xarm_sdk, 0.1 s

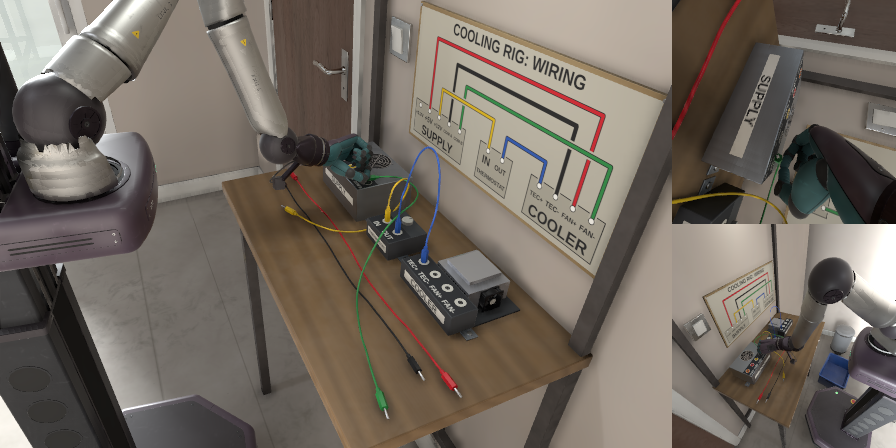R 589 170 102, 78 -38 -50, 45 90 1, 0, tips 17 39 106, 20 50 107, 7 44 69, -10 41 61, -22 40 55. Base. Camera 269 -743 660, 20 79 -58, 97 -25 0
arm.set_servo_cartesian([588.7, 170.3, 101.6, 179.2, 60.0, 152.8])
arm.set_gripper_position(0)
arm.move_thumb(17.4, 38.5, 105.7)
arm.move_index(19.7, 49.8, 106.5)
arm.move_middle(6.7, 43.7, 68.5)
arm.move_ring(-9.7, 41.3, 60.9)
arm.move_little(-21.6, 40.0, 55.2)
base.move(0.0, 0.0, 0.0)

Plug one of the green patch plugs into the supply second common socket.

arm.set_servo_cartesian([587.4, 171.4, 98.5, 180.2, 60.1, 153.8])
arm.move_thumb(17.5, 39.6, 104.8)
arm.move_index(19.8, 49.7, 107.2)
arm.move_middle(6.7, 43.7, 68.9)
arm.move_ring(-9.8, 41.1, 61.3)
arm.move_little(-21.2, 39.4, 55.6)
base.move(-0.1, 0.0, 0.0)
